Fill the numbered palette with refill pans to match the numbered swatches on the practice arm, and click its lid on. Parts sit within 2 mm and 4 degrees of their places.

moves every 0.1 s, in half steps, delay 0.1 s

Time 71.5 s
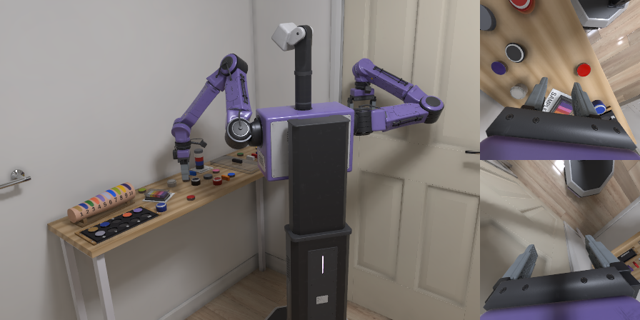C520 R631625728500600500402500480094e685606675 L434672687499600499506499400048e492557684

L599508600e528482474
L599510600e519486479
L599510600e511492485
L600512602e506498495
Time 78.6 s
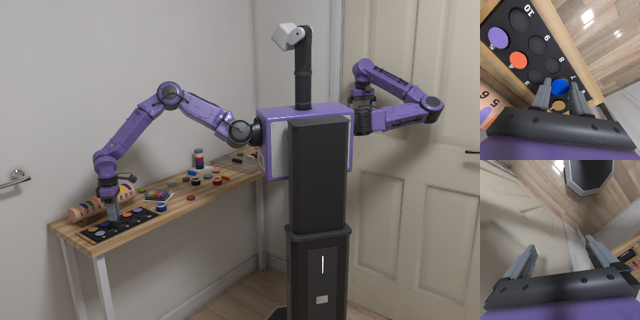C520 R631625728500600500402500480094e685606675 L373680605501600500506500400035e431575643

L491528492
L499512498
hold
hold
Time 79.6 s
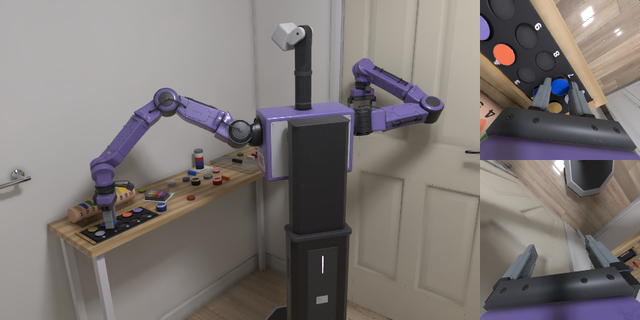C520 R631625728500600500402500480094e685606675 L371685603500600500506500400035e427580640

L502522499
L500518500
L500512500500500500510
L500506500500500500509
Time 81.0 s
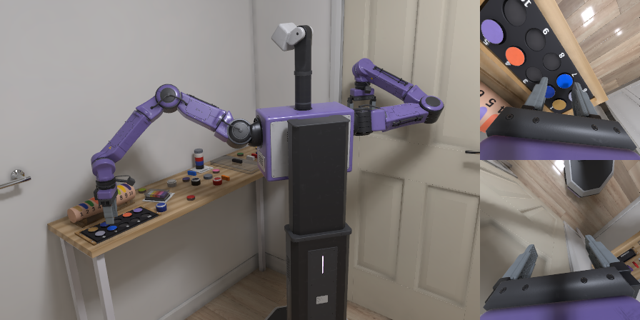C520 R631625728500600500402500480094e685606675 L372679608499600500505500400048e429577643

L513440625498510501500
L512444630500510500500
L513454635500510500500e550468570
L514464636500510500500e548478567
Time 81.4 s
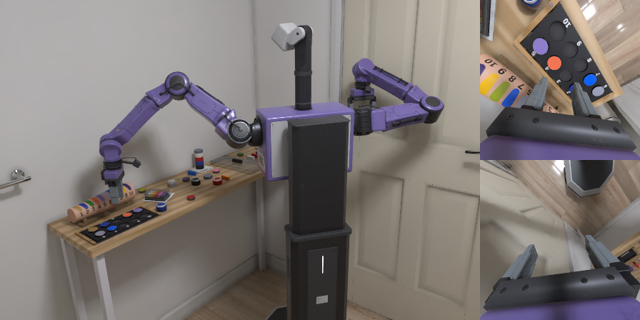C520 R631625728500600500402500480094e685606675 L373669628498600500499500400048e438567653

L514480639501510502500e544488565
L514490642501510502500e540496561
L514498642501510502500e534502557
L512500643501510502500e533506556
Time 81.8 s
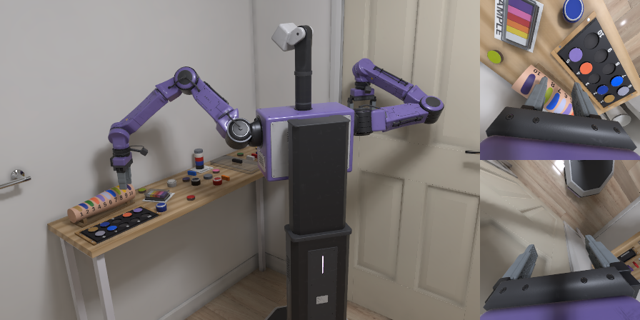C520 R631625728500600500402500480094e685607675 L376665655497600500492500400048e447565667

L514500642501510502500e531510553
L514502642501510502500e528516552
L514514639501510502500e521524550
L514532629501510502500e511534548
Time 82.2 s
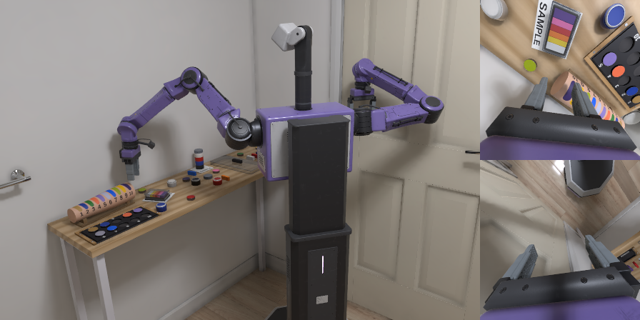C520 R631625728500600500402500480094e685606675 L378665676496600500487500401048e451566674

L510558603501510502500e499544543
L506576573501508502500
L503574541501508502500
L501558520
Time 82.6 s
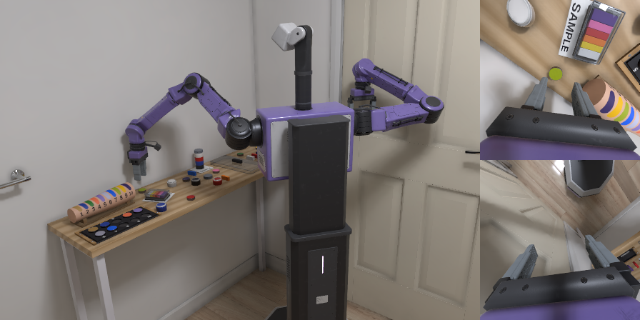C520 R631625728500600500402500480094e685606675 L379675693495600500482499402048e452573682

L499532506
hold
hold
hold
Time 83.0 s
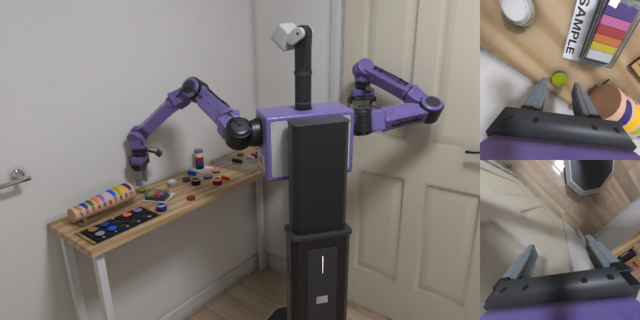C520 R631625728500600500402500480094e685606675 L379681695495600501480500402048e450577684

hold
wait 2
L497512500
L494522502
L494534502
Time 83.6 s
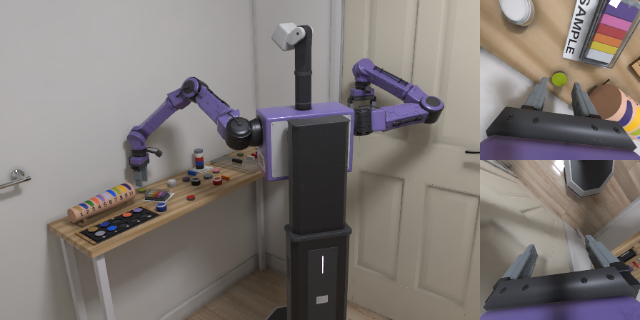C520 R631625728500600500402500480094e685606675 L379682695495600501480500402048e450577684

L494538502
L497538500
L500534500
L502524499
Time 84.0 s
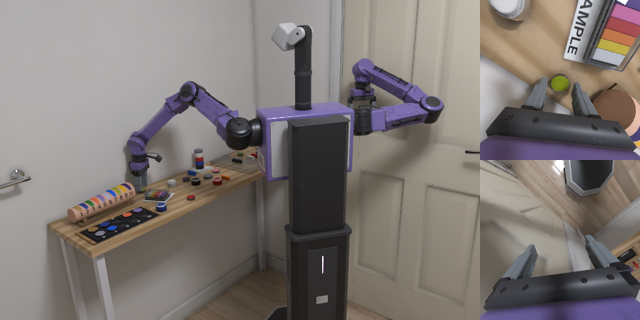C520 R631625728500600500402500480094e685606675 L378688695495600501480500402048e447581684

hold
hold
L500500500500500500482
hold
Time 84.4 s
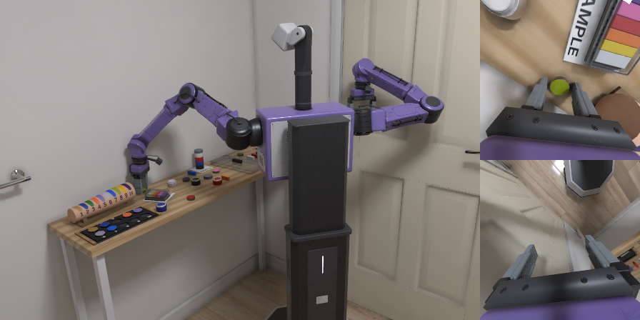C520 R631625728500600500402500480094e685606675 L378690695495600501480500402035e446583684

hold
hold
L500500500500500500494
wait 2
L500482500
L500460500
L500428500502498499500e523460494
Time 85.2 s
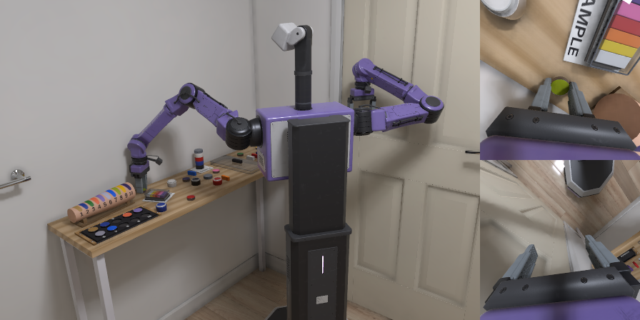C520 R631625728500600500402500480094e685606675 L378690695495600501480500402035e446583684

L501404494502496499500
L500388474500494500500
L501386448500492500500
L501412413500490500500
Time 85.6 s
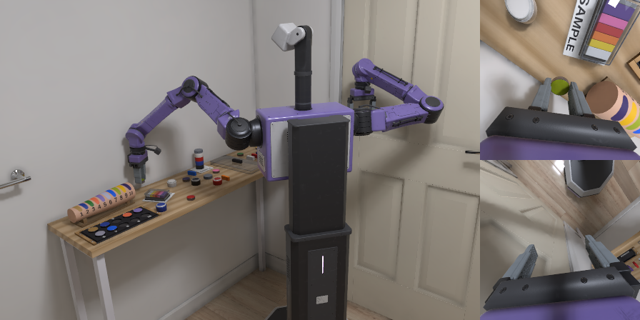C520 R631625728500600500402500480094e685606675 L378676694495600502482501402035e450575682

L501444385500488500500e510450458
L501476367499490498500e495464457
L500492359499490498500e489474455
L502500358499490498500e482478450
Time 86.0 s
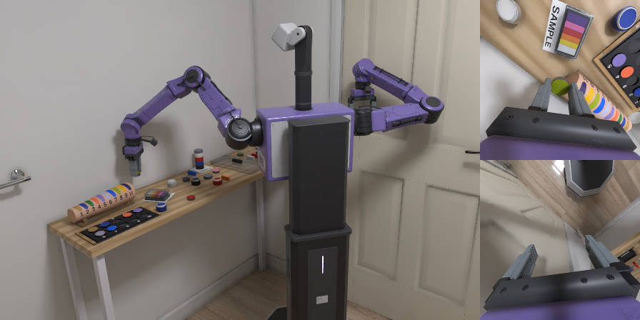C520 R631625728500600500402500480094e685606675 L379664677495600502488501401035e453565675

L501502357500490500500e478484448
L502504358498490501500e475488448
L502510358498490501500
L503526362497490500500
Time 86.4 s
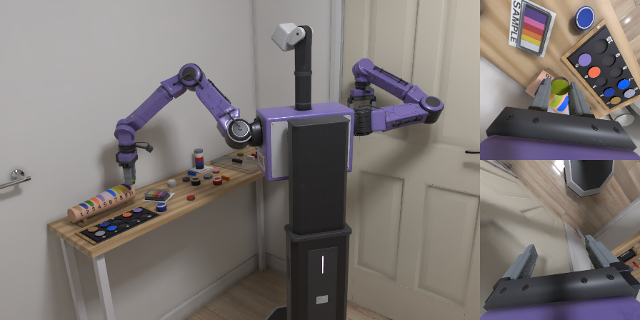C520 R631625728500600500402500480094e685606675 L379664650495600501494501400035e448561664

L501542367499490498500
L501556369499490498500
L500562375500490500500
L500566391498490501500
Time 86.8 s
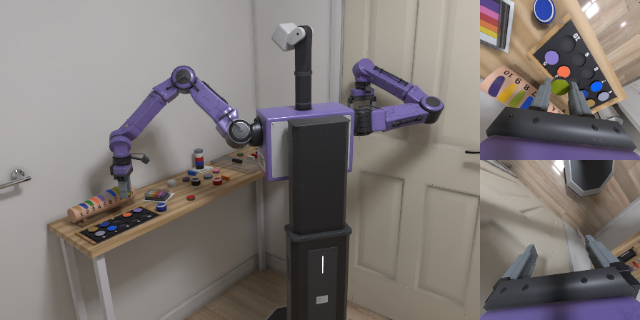C520 R631625728500600500402500480094e685606675 L379671627496600501500501400035e440564653

L502568412498490501500
L501562445
L501550473498496501500e474530485
L499530493e486520499
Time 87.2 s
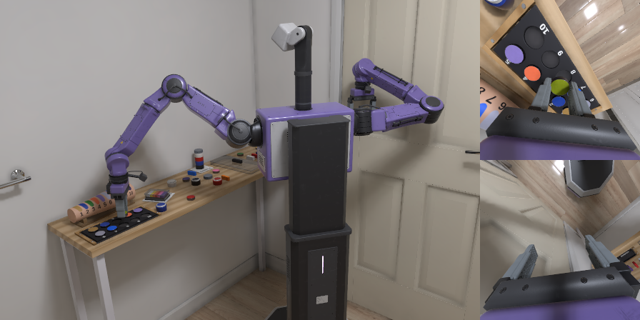C520 R631625728500600500402500480094e685606675 L380681614496600500505501400035e435569646

hold
L500502500
hold
hold
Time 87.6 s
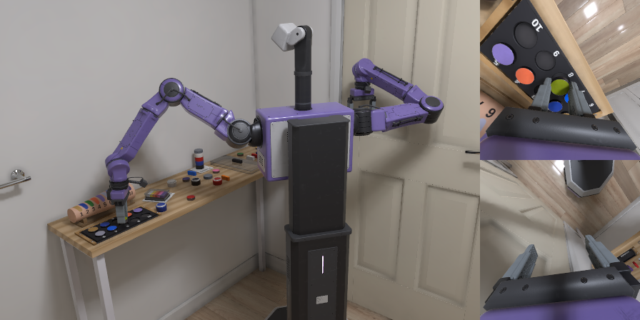C520 R631625728500600500402500480094e685606675 L379685613495600500506500400035e433572646

hold
hold
L503504500
L504506502
L506510501
